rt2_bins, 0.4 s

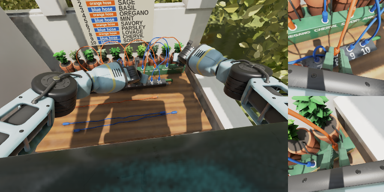R 751 -333 104, 68 -20 -71, -29 -96 -1, 13. L 654 -73 75, 61 -36 -71, -51 -86 -1, 12. Base. Camera 106 -9 620, 59 -7 -80, -12 -99 0

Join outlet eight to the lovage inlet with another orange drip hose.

0 127 127 122 126 128 128 255 128 126 121 127 128 128 255 128 128 128
